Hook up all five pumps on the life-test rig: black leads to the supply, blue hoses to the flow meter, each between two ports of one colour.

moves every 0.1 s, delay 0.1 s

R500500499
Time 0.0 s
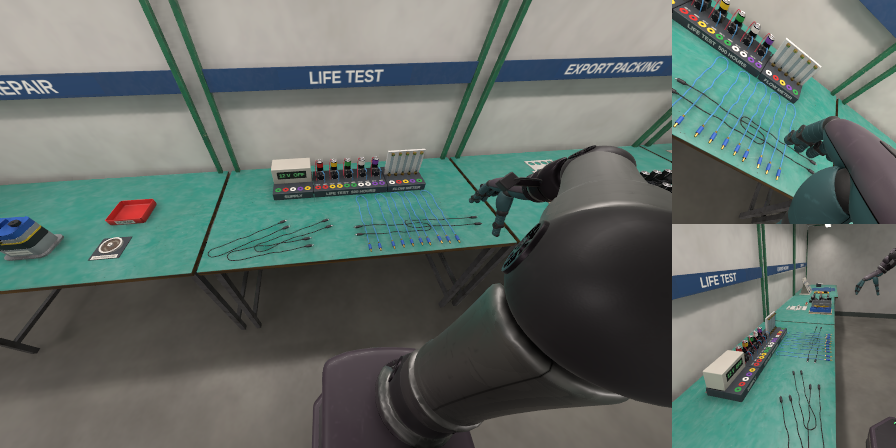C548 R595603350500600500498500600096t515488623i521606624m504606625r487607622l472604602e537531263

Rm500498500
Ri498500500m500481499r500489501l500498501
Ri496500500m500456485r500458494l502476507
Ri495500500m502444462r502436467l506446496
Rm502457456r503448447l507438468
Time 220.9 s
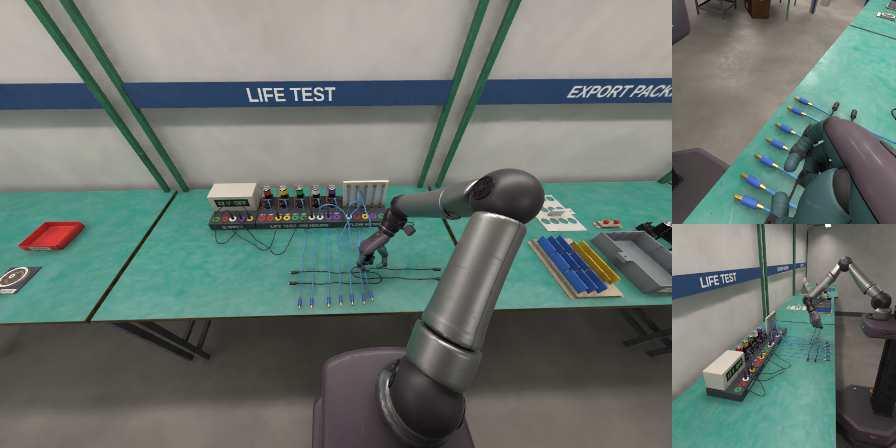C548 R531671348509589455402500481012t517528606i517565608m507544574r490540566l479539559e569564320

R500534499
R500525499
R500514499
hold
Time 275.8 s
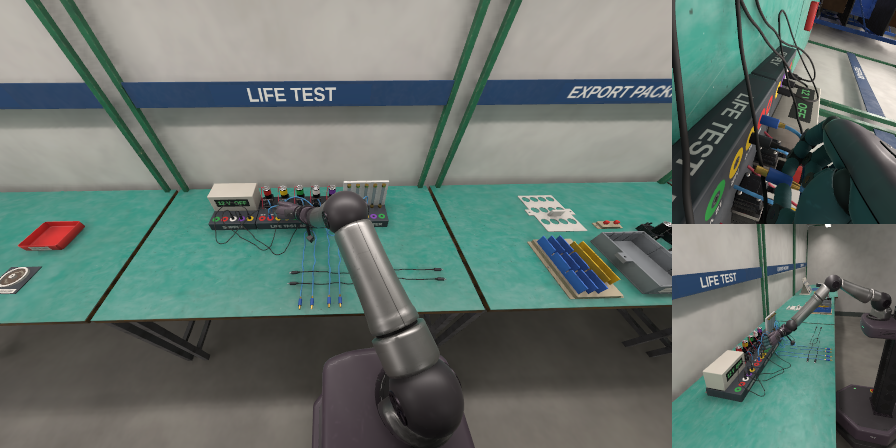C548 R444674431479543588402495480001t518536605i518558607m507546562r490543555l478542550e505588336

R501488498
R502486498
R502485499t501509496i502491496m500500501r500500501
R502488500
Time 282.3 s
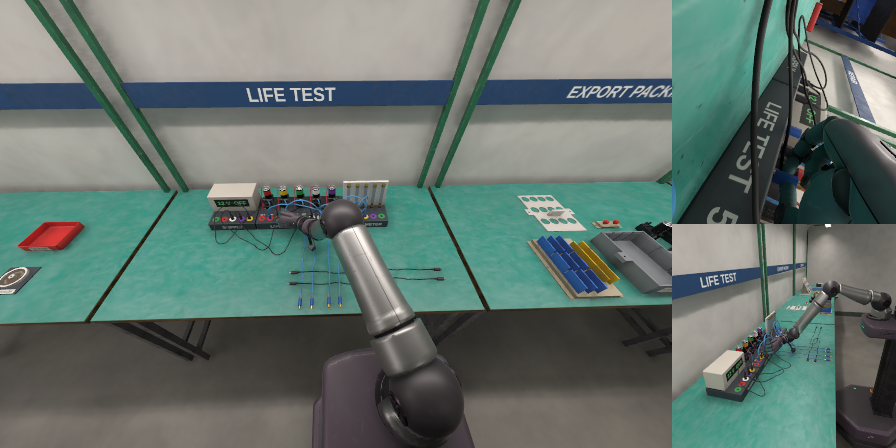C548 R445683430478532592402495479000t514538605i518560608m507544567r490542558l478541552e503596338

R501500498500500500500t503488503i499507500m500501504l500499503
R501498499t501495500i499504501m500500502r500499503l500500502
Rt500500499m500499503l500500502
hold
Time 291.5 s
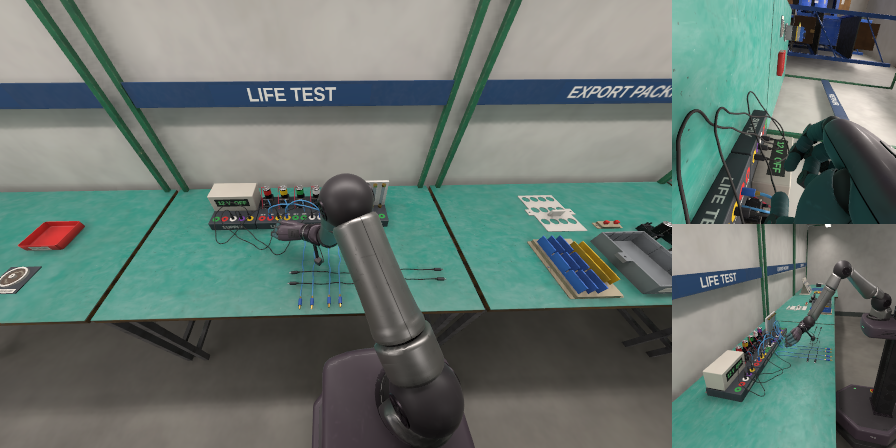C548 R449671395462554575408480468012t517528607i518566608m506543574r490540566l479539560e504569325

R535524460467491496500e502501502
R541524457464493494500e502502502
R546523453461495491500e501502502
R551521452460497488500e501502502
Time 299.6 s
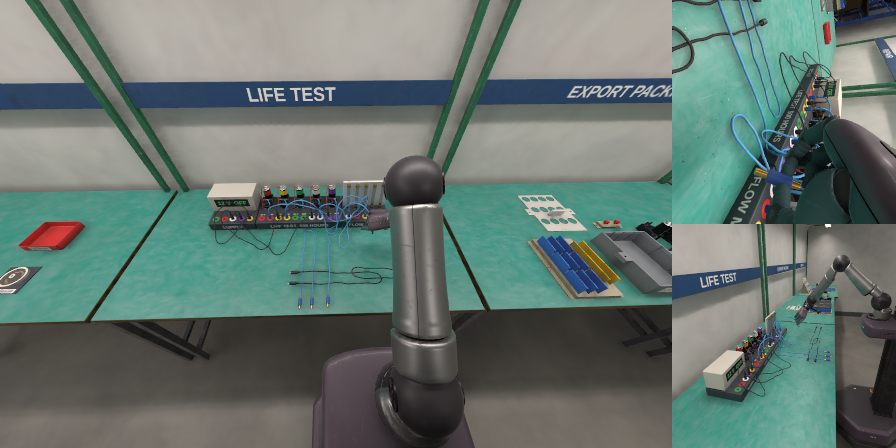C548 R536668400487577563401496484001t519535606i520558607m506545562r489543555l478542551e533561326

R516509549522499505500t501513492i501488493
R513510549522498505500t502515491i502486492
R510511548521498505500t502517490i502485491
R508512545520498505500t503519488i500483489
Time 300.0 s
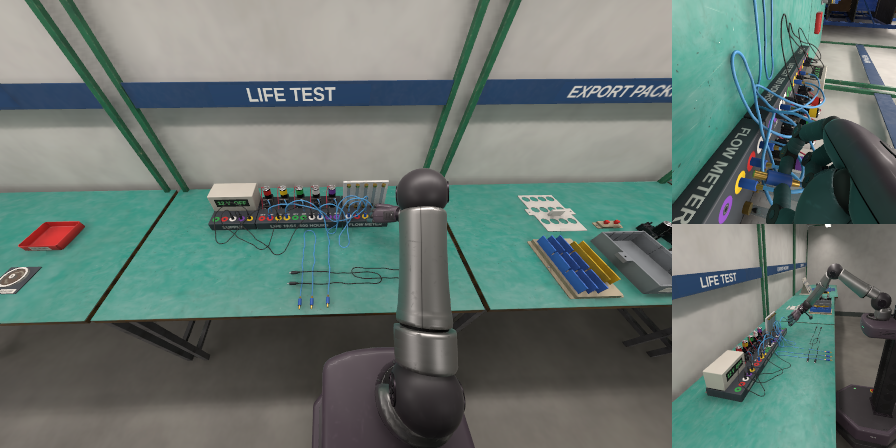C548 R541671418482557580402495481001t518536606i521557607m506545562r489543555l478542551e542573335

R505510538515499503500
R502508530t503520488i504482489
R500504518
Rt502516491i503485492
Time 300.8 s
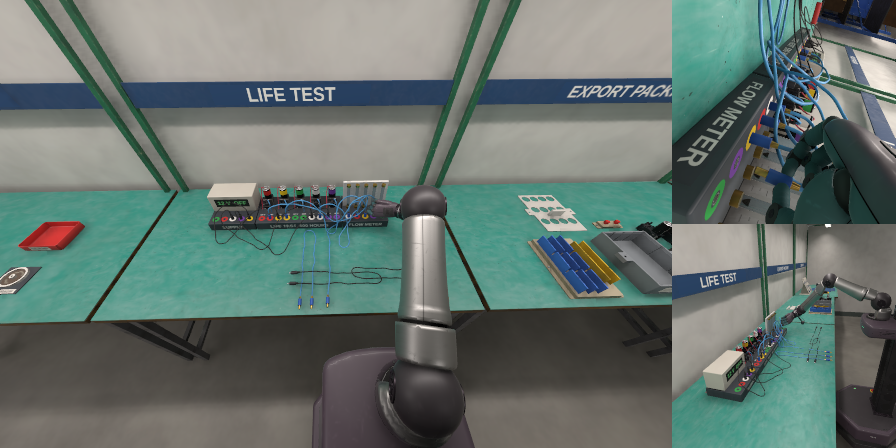C548 R543674433479542588402495479001t519535606i519557607m506545561r489543555l477543550e548589341

hold
R499499499
hold
hold
hold
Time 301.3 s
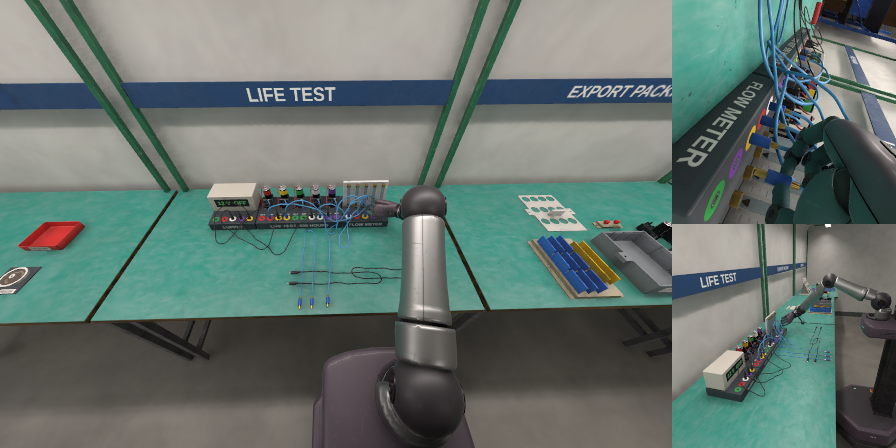C548 R543674433479542588402495479001t519535606i520557607m506545562r489543555l478543550e548588341

R500504497503500501500
R500509495506500502500
R501511495507500502500
R501510497507500502500
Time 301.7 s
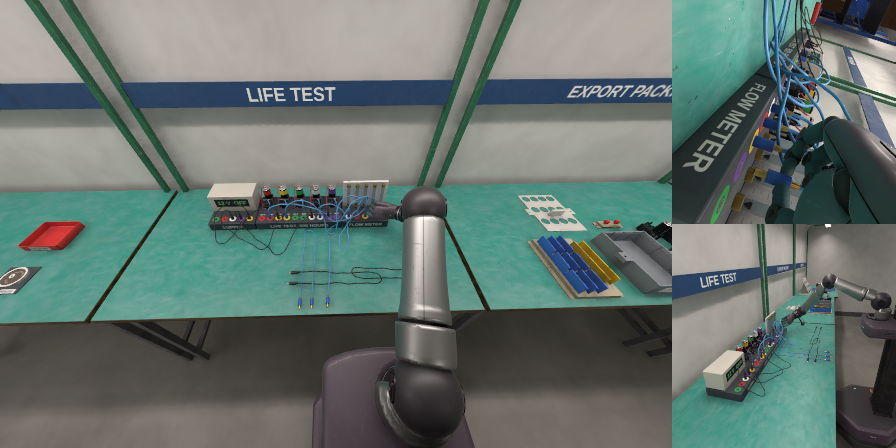C548 R543676432479538590402495479001t519535606i520557607m506545562r489543555l478543550e549590341

R500507498
R500505499
R500504499
R500503499
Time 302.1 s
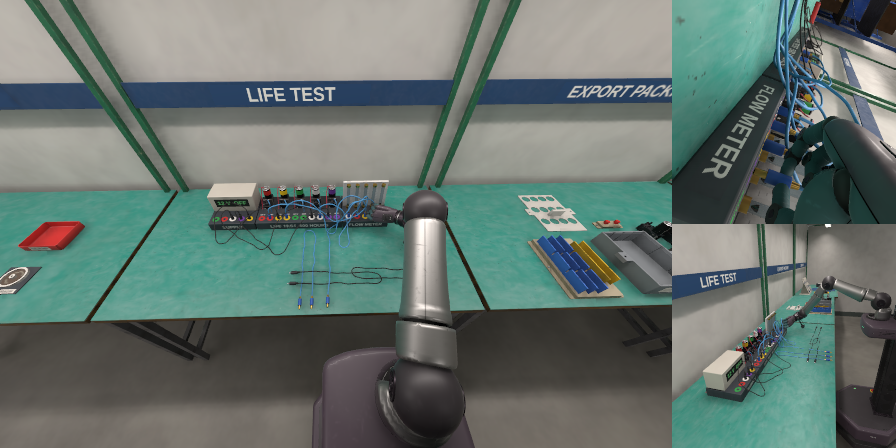C548 R543679432478534592402494479001t519535606i520557607m506545562r489543555l478543550e551593342

R500503499
R501503499
hold
Rt503512493i501489494l500499500
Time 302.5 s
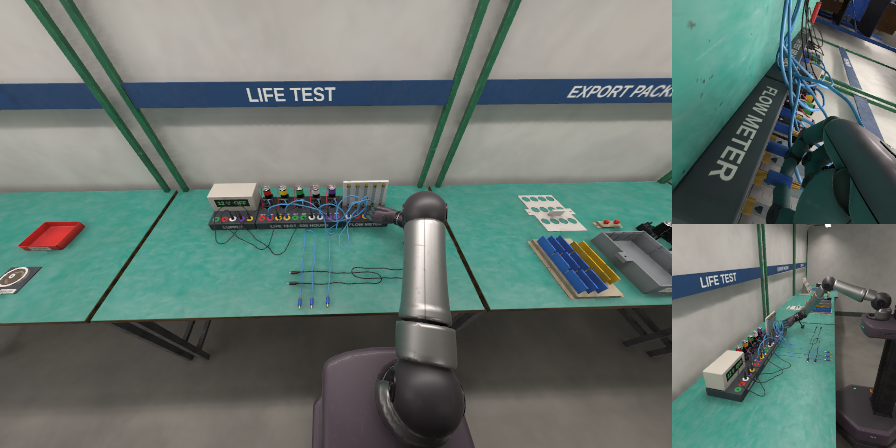C548 R543680432478534592402494479001t518535606i520557607m506545562r489543555l478543550e551594343

Rt503514492i501487493
Rt503516490i502486491
Rt503518489i502484489
Rt503520488i502482488
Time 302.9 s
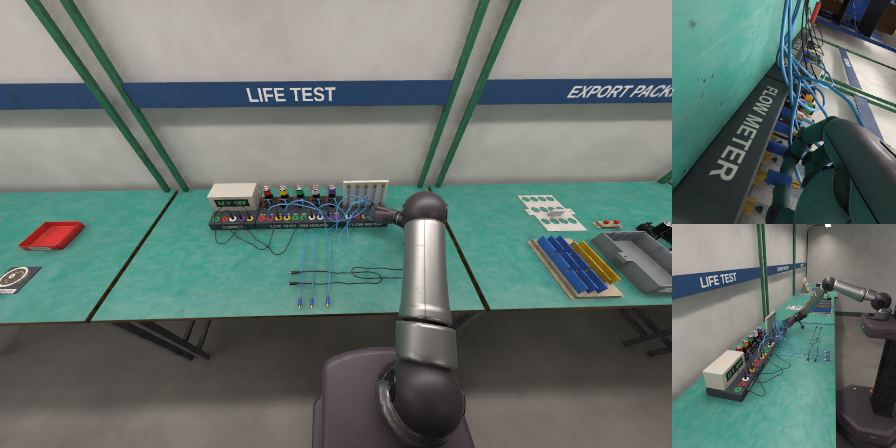C548 R543680432478534592402494479001t519536606i519557607m506545562r489543555l477542550e551594343

Rt504521487
hold
R500502499t504525483i505478484r500500501
R501505499t505526481i506477482
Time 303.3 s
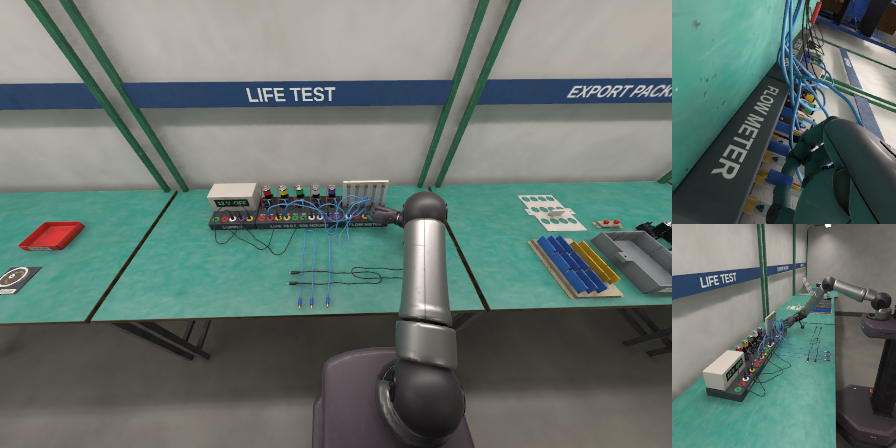C548 R543680432478534592402495479000t519536606i519557607m506545562r489543555l477542550e551594343

R502509499t505527481
R503512498i506476482
R504514499
R504513500
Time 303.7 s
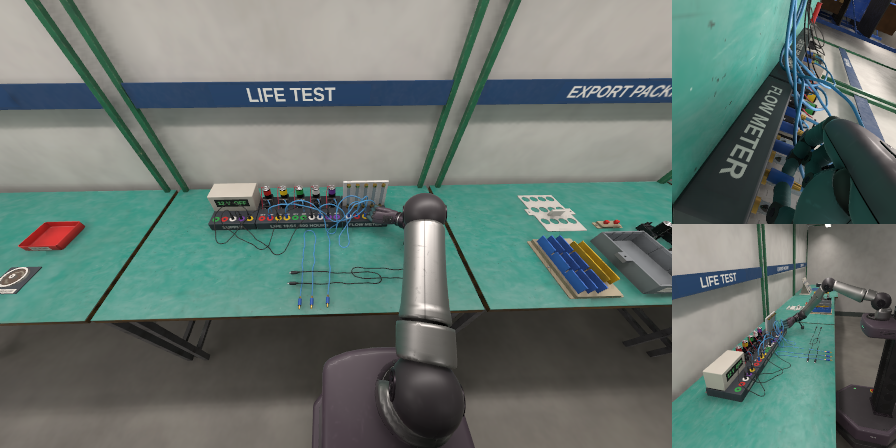C548 R543681433478533592402494479000t519537606i518557607m506545562r490543556l478542550e552596343

R505513501
R508514499t503525482i506475481
R509515496
R506515493
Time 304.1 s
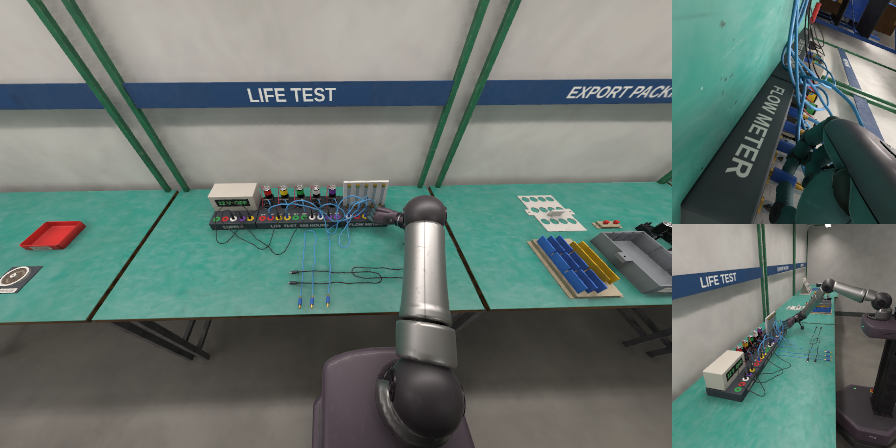C548 R544682433478533592403494478000t516539605i518559608m506545562r490543556l478542550e553598344

R502514493
R499513496
R499513501
R503512504
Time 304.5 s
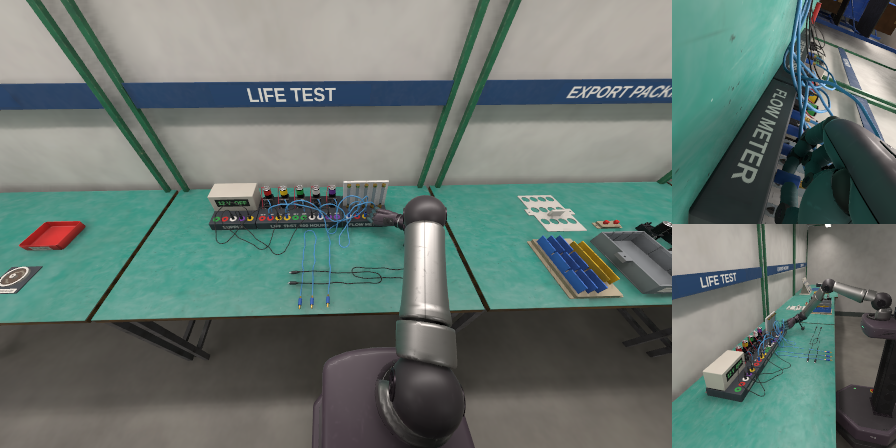C548 R544683432478533592403494479000t513539604i518560608m506545562r490543556l478542550e553598344

R507509505
R510509501
R509507498
R502501495
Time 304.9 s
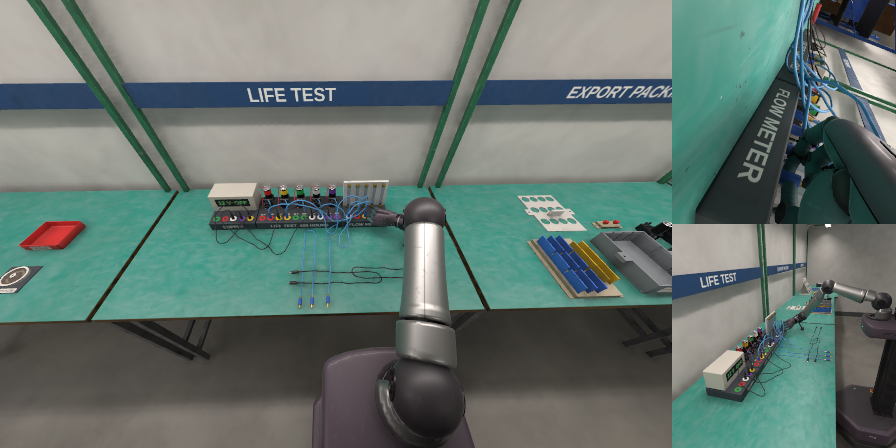C548 R544684433477533592403494478000t513540604i518561607m506545562r490543556l478542550e553599345

R497497494t505514491i504481490
R497496495t501503498i501496499
Rt499499499i500502500
Rt499497499i499504499
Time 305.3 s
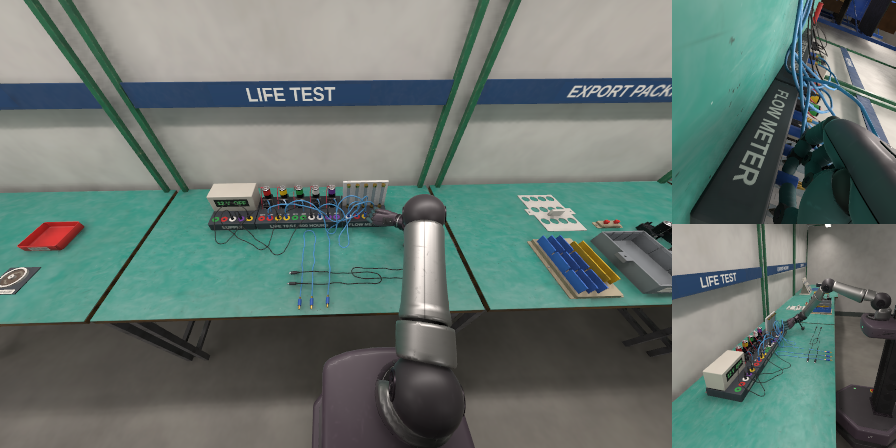C548 R543683431478534591402494479000t514538605i518560608m506545562r490543556l478542550e552597343

Rt500493499i499506499m500499502r500499501l500499501
Rt502491501i499506500m500499506r500500503l501497503
Rt504492502i500502500r500499504l501499504
Rt503496502m500500506r500499503l501499503
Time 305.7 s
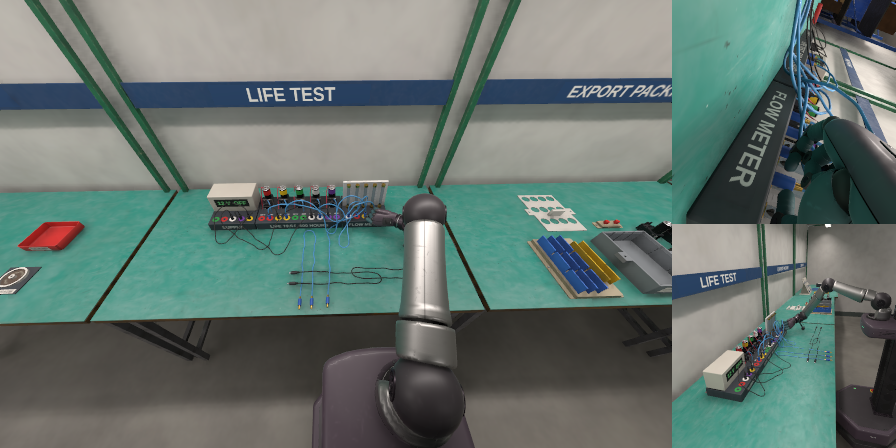C548 R543683431478534592402494479010t514530605i517567608m506544566r490543558l478540552e552596343

R500499499t502499501m500500506r500498506l501500506
R499498499
R498495499m500500504r500499504
R497490499r500500502
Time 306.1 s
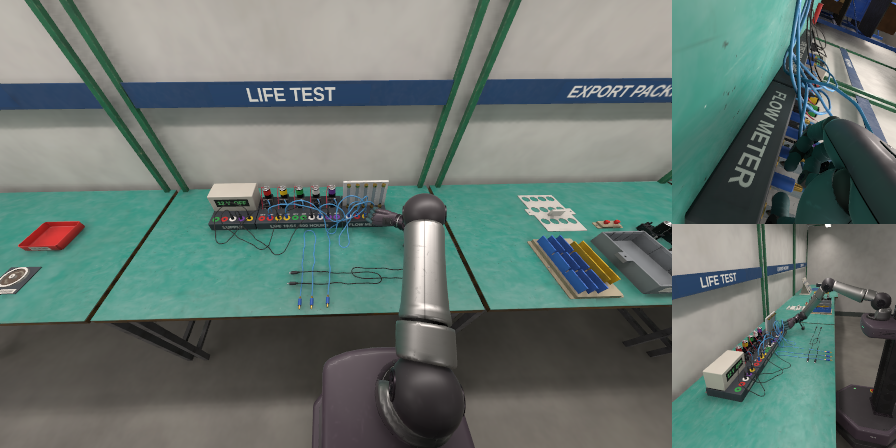C548 R543683431478534592402494479012t517528606i518566608m506544573r490541564l479539558e552596343

R498487499l500500501
R498488499r500500501
R499492499
R499495500
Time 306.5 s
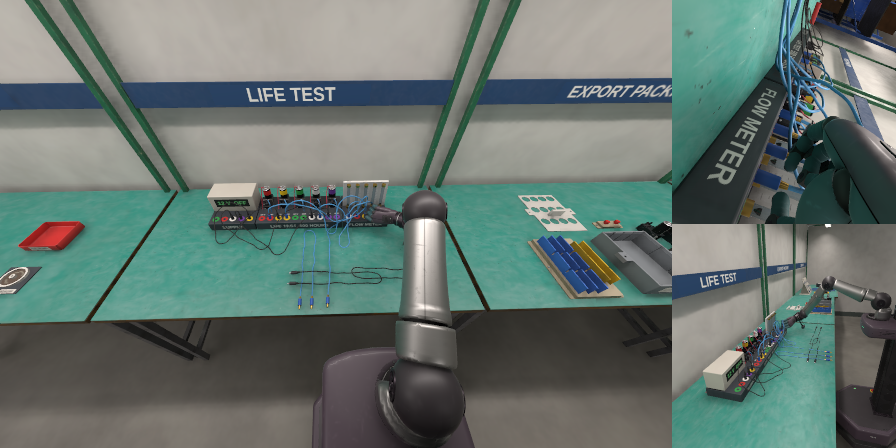C548 R542679431478534592402495479012t517528606i518566608m506544574r490541566l478539560e551593342

R500498499
hold
hold
R500496490
R501492481
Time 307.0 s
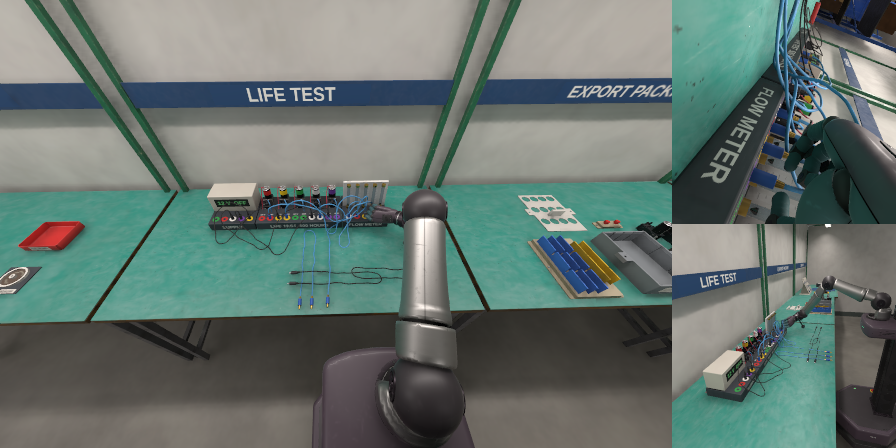C548 R542678431478534592402495479012t517528606i518566608m506544574r490541566l478539560e550592342

R501485469
R501480462
R501475457
R501473456
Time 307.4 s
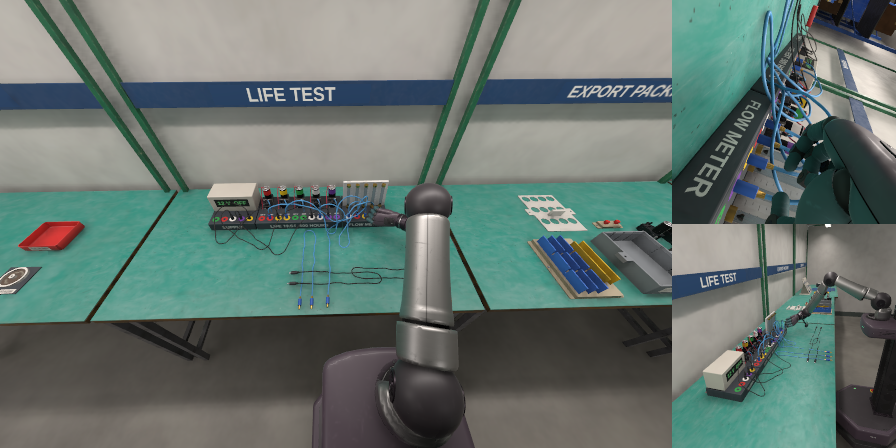C548 R542674422478534592402495479012t517528606i518566608m506544574r490541566l478539560e550585339

R501471458
R501471463
R501479475
hold
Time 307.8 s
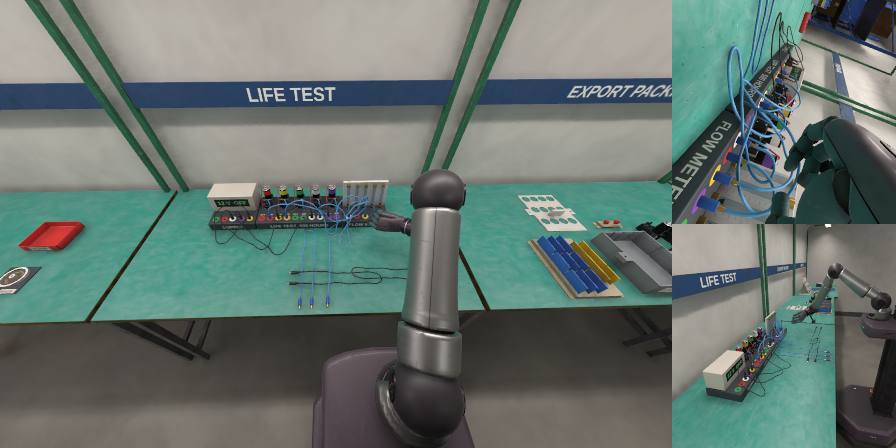C548 R543665408479534592402495479012t517528606i518566608m506544574r490541566l478539560e549572333

hold
hold
R500499499
R498500498499499500500
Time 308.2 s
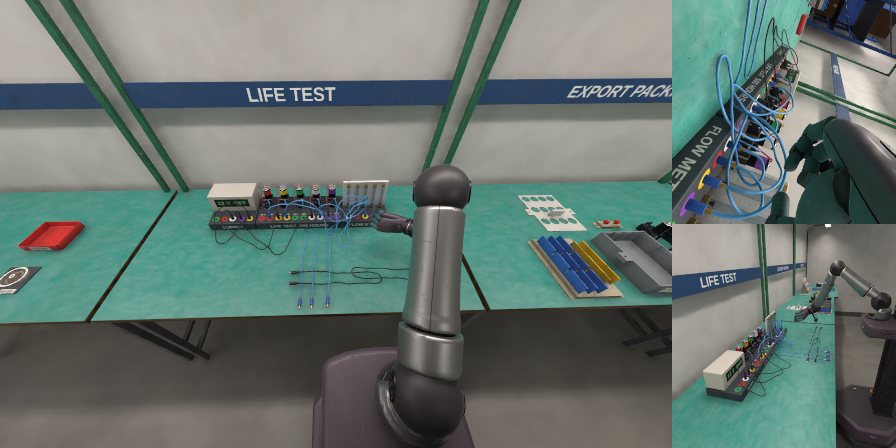C548 R543662405478534592402495479012t517528606i518566608m506544574r490541566l478539560e548569331

R492503495496498501500
R484507492491497503500e489501503
R474511487485496504500e483501503
R465515481479494505500e478501503
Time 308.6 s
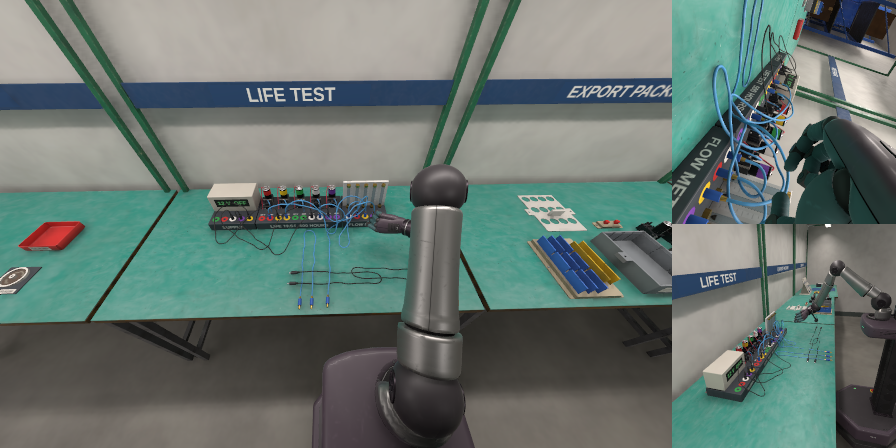C548 R539664403475539589403491477012t517528606i518566608m506544574r490541566l478539560e547569331

R458519474473493505500e474501502
R454521467468492505500e470501502
R451522461464492504500e466501501
R451522455460493501500e463501500
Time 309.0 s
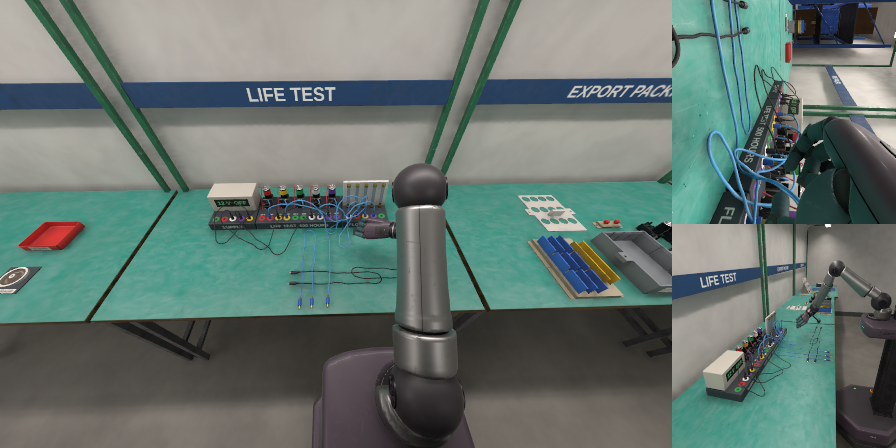C548 R524672394465564569406476474012t517528606i518566608m506544574r490541566l478539560e538569332

R453522450458494498500e461501498
R457520447457496495500e460501495
R461518445457497492500e460501493
R466515445458498488500e460501491
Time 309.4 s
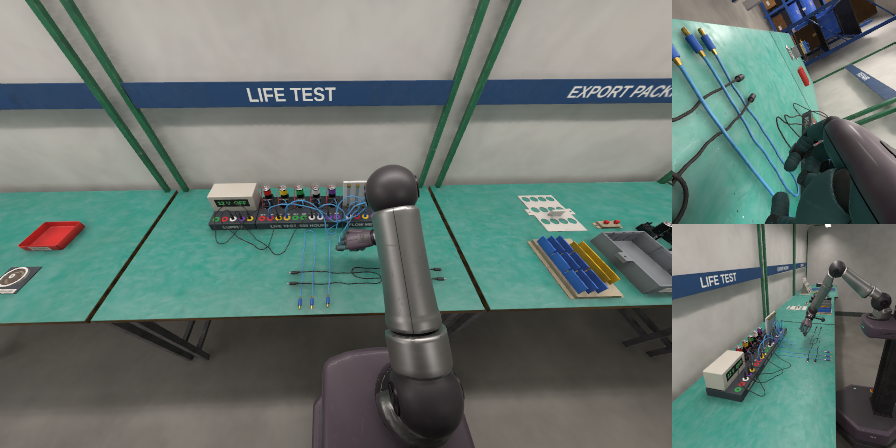C548 R507681375463589527407467483012t517528606i518566608m506544574r490541566l478539560e525569332

R472511447461499486500e462501490
R478509450465501484500
R484507455469502483500
R488505460474502483500
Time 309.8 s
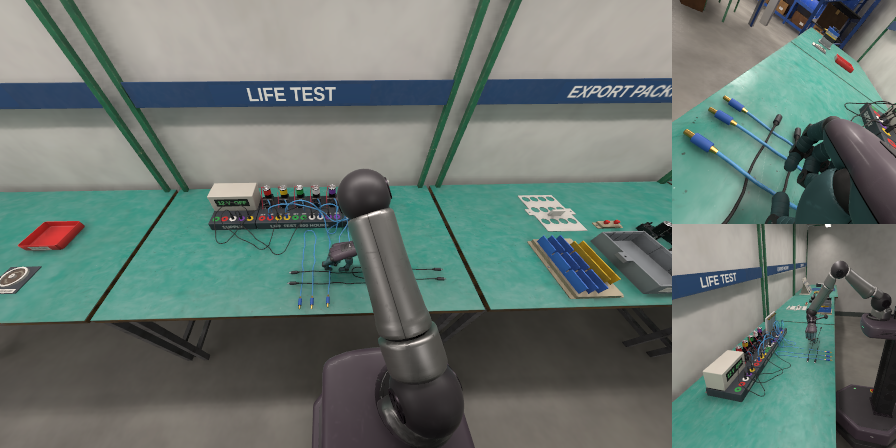C548 R498685355478596483403477495012t517528606i518566608m506544574r490541566l478539560e512569328

R491503467478502484500
R494501474483502486500
R496500481488502489500
R498500487493501493500
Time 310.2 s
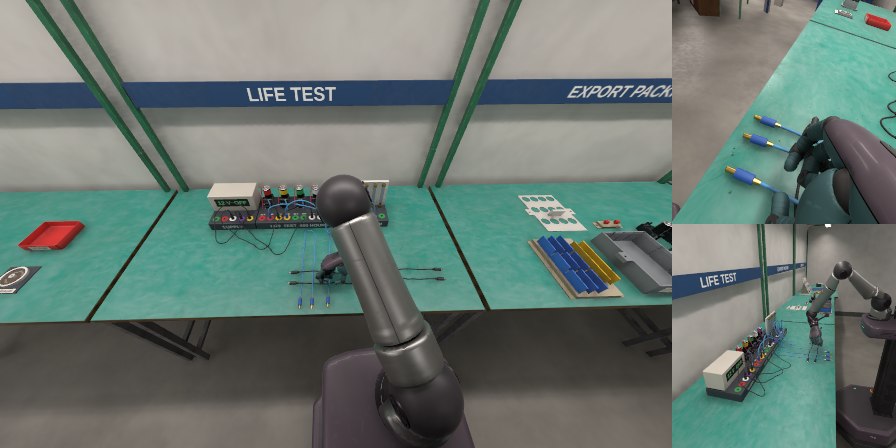C548 R495686344495591459400495501012t517528606i518566608m506544574r490541566l478539560e503569325

R500500493496501496500
hold
hold
hold
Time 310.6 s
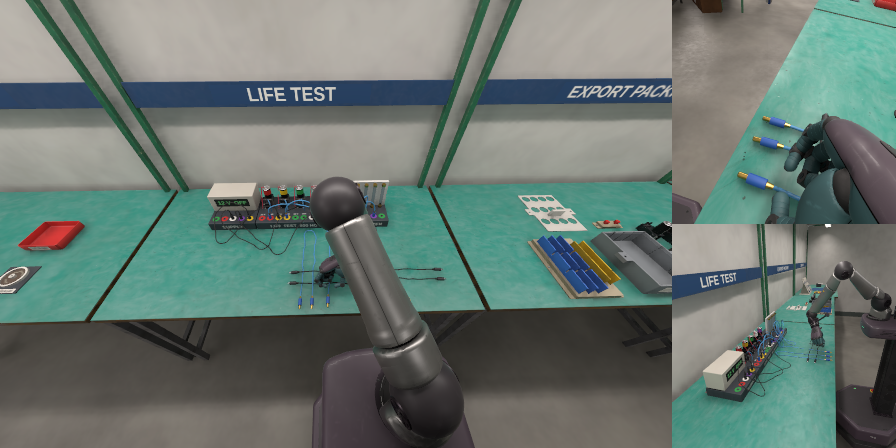C548 R495686341499589454400501503012t517528606i518566608m506544574r490541566l478539560e500569323

R497506488501500501500
R494515479
R494524478
R497529486
R499527493
